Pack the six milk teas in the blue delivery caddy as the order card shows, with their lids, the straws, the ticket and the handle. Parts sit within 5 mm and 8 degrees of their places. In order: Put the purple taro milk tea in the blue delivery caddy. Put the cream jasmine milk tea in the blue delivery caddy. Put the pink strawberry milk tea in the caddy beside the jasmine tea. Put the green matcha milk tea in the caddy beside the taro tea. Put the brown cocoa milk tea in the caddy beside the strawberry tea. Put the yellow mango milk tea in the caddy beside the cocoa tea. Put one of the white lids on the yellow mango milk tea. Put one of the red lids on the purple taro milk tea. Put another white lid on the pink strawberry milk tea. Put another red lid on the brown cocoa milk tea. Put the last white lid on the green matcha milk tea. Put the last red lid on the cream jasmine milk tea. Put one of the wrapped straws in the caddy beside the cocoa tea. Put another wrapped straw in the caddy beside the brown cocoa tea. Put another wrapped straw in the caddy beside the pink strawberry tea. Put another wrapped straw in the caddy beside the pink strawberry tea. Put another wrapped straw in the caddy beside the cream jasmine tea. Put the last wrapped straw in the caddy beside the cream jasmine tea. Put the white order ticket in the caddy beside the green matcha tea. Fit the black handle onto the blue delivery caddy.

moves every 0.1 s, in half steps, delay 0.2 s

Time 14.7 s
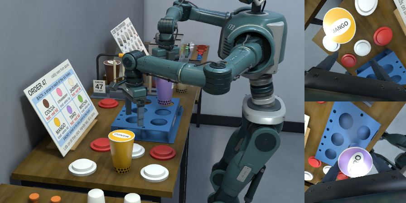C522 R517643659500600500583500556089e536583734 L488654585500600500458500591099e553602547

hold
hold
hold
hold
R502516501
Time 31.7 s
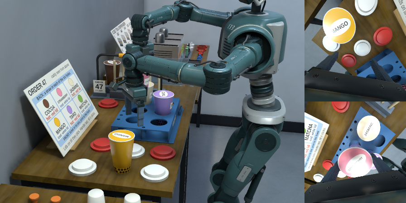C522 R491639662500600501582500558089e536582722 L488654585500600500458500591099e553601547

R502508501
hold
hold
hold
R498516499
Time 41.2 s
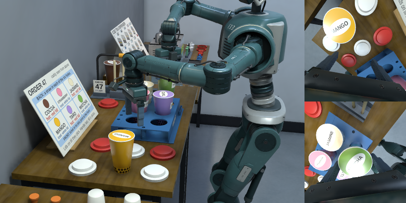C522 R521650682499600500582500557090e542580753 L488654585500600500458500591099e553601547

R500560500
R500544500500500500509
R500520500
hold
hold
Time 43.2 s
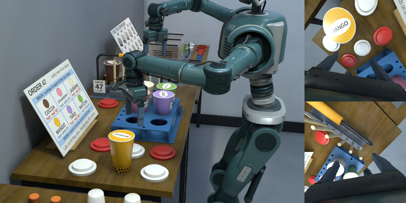C522 R506637726500600500576500565099e557580778 L488654585500600500458500591099e553602546

R464474605503494500500
R465474603501494498500
R465474600500494500500
R466476599500494500500
R474480577
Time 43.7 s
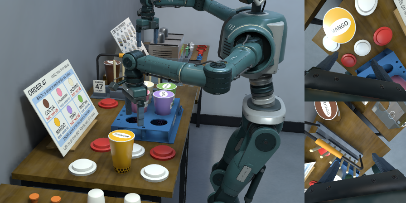C522 R496629754500600500573500569099e564579785 L488654585500600500458500591099e553601546

R481486558501496498500
R489492529
hold
hold
hold
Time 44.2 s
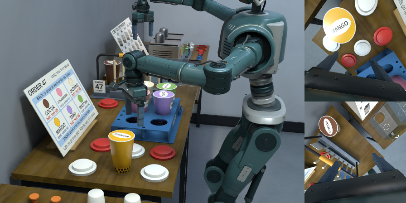C522 R491625769501600500570500571099e564579784 L488654585500600500458500591099e553601546

B504501504
B516503516
B531507531
R492504497500500500500 B543510542
B547512546
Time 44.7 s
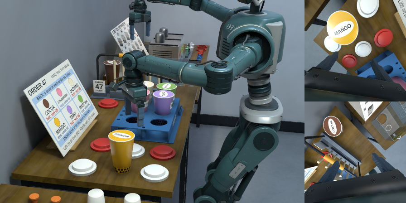C522 R487625767500600500569500573099e559579783 L488653583499600500456500590099e553601545

B542510541
B530507530
B514503514
hold
hold
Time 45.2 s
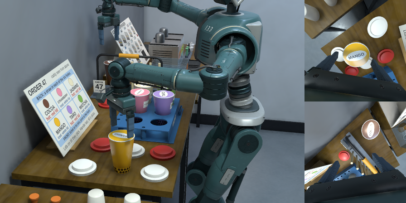C522 R449626744501600500557499582099e521579772 L478654562500600500443500582099e550601536

hold
hold
hold
hold
hold
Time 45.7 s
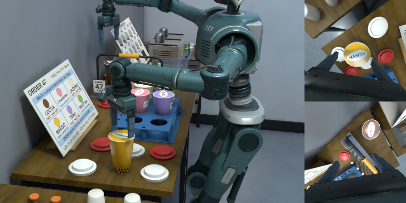C522 R450625744500600500557500582099e520579772 L479654562500600500443500582099e550601535

hold
R500508520
R500518544
R499530573
R500540589
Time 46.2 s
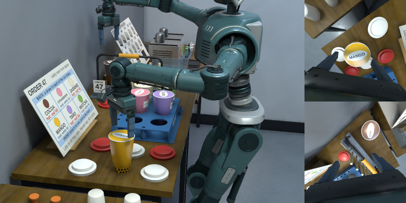C522 R451626747500600500557500582099e520580772 L479654562500600500443500582099e550601535

R501552594
R500564589
R500580569
R499590546
R500580524
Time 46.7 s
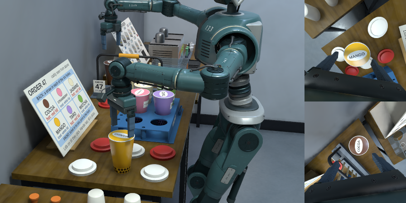C522 R451640769500600500557500582099e525586779 L479653562500600500443500582099e550601535

R500558510
R499530502
R500510500
hold
hold
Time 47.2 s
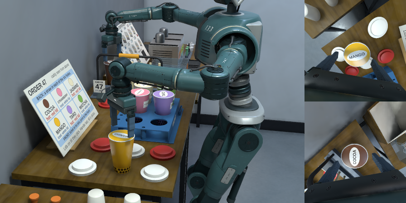C522 R451655774500600500557500582099e525594780 L479654562500600500443500582099e550601535

hold
hold
R498518499
R498536499500500500497
R500546497
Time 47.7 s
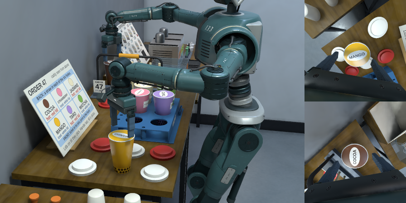C522 R451656774500600500557500582099e525594780 L479654562500600500443500582099e550601535

R498544496501500498497
R498526499
R500508500500500500500
hold
R500500500500500500497
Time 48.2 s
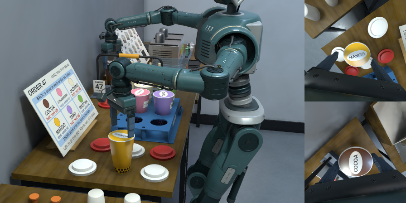C522 R450665774501600501557499582095e524598779 L479654562500600500443500582099e550601535

hold
R500500500500500500497
hold
R500500500500500500497
hold
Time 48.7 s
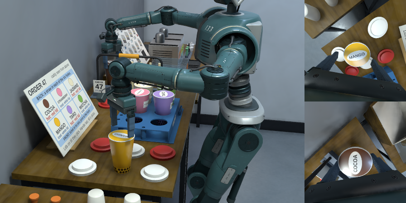C522 R450665774501600500557499582089e524598779 L479654562500600500443500582099e550601535

R498496499
R498478499500500500497e503486500
R498452499e502476501
R500420500e503466502
R503396500e506458502
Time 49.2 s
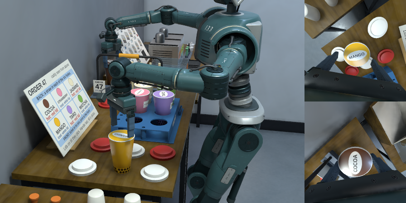C522 R450664774501600500557499582089e524597779 L479654563500600500443500582099e550601535

R501386498e504456498
R500386497e500458493
R498388499e495458487
R501388498e494456484
R503390492e497454480
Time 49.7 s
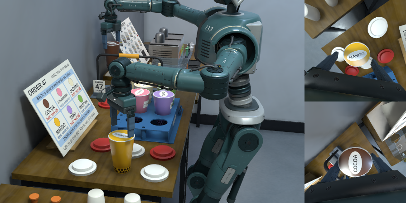C522 R450636774501600501557499582089e525587779 L479653562500600500443500582099e550601535

R506394482
R512406457500504500500
R517426431500506500500
R523456413499506502500
R527478401499508502500
